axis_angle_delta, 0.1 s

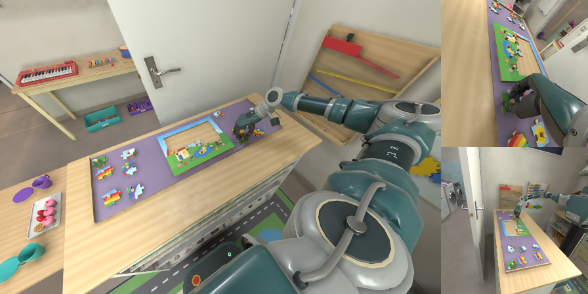R 455 -378 30, -2 1 -100, 57 82 0, 10, tips 15 35 125, 24 60 126, 7 59 126, -9 40 65, -22 39 59. Base. Camera 116 -45 541, 53 -32 -78, -53 -85 0

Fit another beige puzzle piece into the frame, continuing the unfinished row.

position: 0.0 0.0 -0.1; rotation: -0.51 -0.86 -0.06 0.1; gripper: 0.0; thumb: 0.0 0.6 0.0; index: 0.0 -0.6 0.0; middle: 0.0 -0.6 0.0; ring: 0.0 0.0 0.0; little: 0.0 0.0 0.0
base: 0.0 0.0 0.0
